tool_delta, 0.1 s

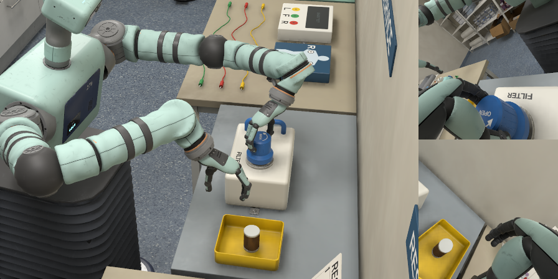R 18 883 998, 0 100 0, 96 0 -28, 64, tips 12 1 105, 18 78 106, 3 78 105. L 110 930 1233, 0 100 0, 76 1 65, 47, tips 15 -10 104, 18 -70 105, 4 -70 105. Base. Camera 1091, -1 60 80, 100 2 0

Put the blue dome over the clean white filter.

R500501500500500500501t500500500i500500500m500500500 L499500501499500519502t500501500i500499500m500499500 B500500500
